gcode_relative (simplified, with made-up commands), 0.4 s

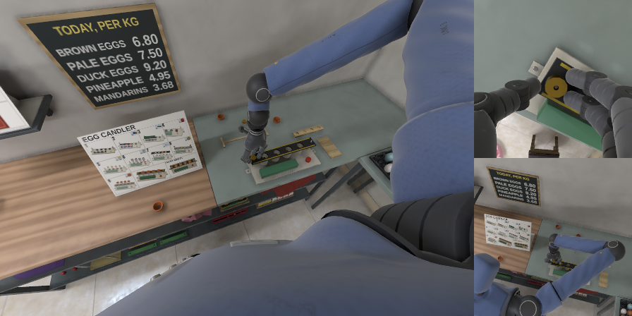R 558 -210 96, 0 0 -100, 54 -84 0, 28, tips 0 -26 176, 15 25 178, -15 25 178. Base. Head -14 56. Camera 125 -24 788, 54 -13 -83, -25 -97 0

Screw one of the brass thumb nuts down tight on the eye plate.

G91 G1 X-1.3 Y-1.6 Z0.4 A0.1 B0.0 C27.7 S14.1
M100 (thumb) 0.0 4.4 0.0
M100 (index) 0.0 -4.4 0.0
M100 (middle) 0.0 -2.0 0.0
